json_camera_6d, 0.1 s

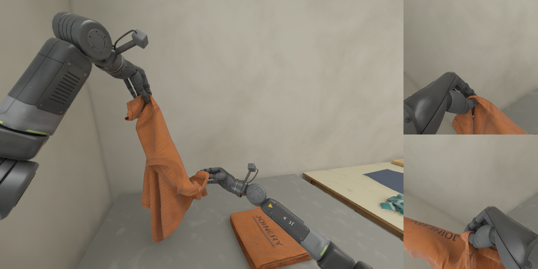R 6 170 585, -100 -7 -4, -3 -24 97, 0, tips 15 39 125, 22 52 126, 3 47 125, -13 46 122, -28 49 109. L -192 -132 479, 19 71 68, 8 68 -73, 0, tips 15 -38 125, 21 -52 126, 4 -51 126, -12 -47 122, -27 -49 109. Base. Head -5 15. Camera 728, 0 -96 -26
{"right": {"position": [0.006, 0.170, 0.585], "rotation": [0.080, -0.968, -0.238, -0.026, -0.241, 0.970], "gripper": 0.000, "thumb": [0.015, 0.039, 0.125], "index": [0.022, 0.052, 0.126], "middle": [0.003, 0.047, 0.125], "ring": [-0.013, 0.046, 0.122], "little": [-0.028, 0.049, 0.109]}, "left": {"position": [-0.192, -0.132, 0.479], "rotation": [0.978, -0.193, -0.075, 0.078, 0.679, -0.730], "gripper": 0.000, "thumb": [0.015, -0.038, 0.125], "index": [0.021, -0.052, 0.126], "middle": [0.004, -0.051, 0.126], "ring": [-0.012, -0.047, 0.122], "little": [-0.027, -0.049, 0.109]}, "base": [0.000, 0.000, 0.000], "head": [-0.089, 0.262]}

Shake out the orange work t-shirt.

{"right": {"position": [0.019, 0.172, 0.568], "rotation": [-0.008, -0.965, -0.261, -0.120, -0.258, 0.959], "gripper": 0.000, "thumb": [0.019, 0.071, 0.109], "index": [0.019, 0.032, 0.117], "middle": [0.005, 0.039, 0.121], "ring": [-0.013, 0.047, 0.122], "little": [-0.028, 0.050, 0.109]}, "left": {"position": [-0.195, -0.130, 0.479], "rotation": [0.979, -0.192, -0.070, 0.081, 0.678, -0.730], "gripper": 0.000, "thumb": [0.019, -0.070, 0.110], "index": [0.019, -0.032, 0.117], "middle": [0.005, -0.042, 0.121], "ring": [-0.012, -0.047, 0.122], "little": [-0.028, -0.049, 0.109]}, "base": [0.000, 0.000, 0.000], "head": [-0.089, 0.263]}
